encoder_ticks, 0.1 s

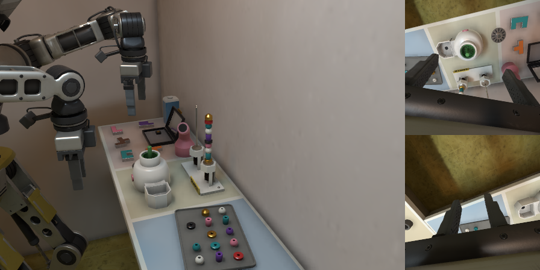R joints -41 125 45 114 -67 78 -148, 390 -264 1003, 0 0 -100, -25 97 0, 40. L joints 109 18 -90 85 -73 97 -112, 447 39 1059, 0 0 -100, 0 100 0, 110. Torso joints 379. Camera 705 -944 1438, -7 90 -43, 100 8 0
1587,3475,2556,3350,1290,2934,364,40,3284,2257,1026,3020,1220,3156,776,110,379

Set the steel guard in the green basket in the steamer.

1585,3480,2557,3348,1291,2933,364,40,3284,2260,1026,3022,1220,3155,775,110,379
